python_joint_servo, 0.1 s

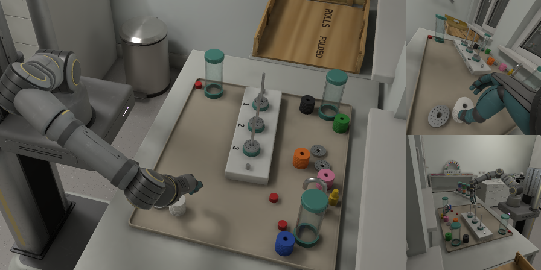R joints 78 56 56 88 -3 66 -69, 429 -164 68, -26 27 -93, 71 71 0, 47, tips 13 10 104, 20 69 105, 5 69 105. Torso joints 474. Base. Camera 687 -839 969, -20 68 -70, 96 28 0
arm.servo_j([1.367, 0.985, 0.979, 1.529, -0.058, 1.148, -1.207])
arm.gripper.move(0.047)
arm.move_thumb(0.013, 0.010, 0.104)
arm.move_index(0.020, 0.069, 0.105)
arm.move_middle(0.005, 0.069, 0.105)
torso.move(0.474)
base.move(0.000, 0.000, 0.000)

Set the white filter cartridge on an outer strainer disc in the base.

arm.servo_j([1.370, 0.987, 0.975, 1.529, -0.061, 1.151, -1.212])
arm.move_thumb(0.013, 0.009, 0.104)
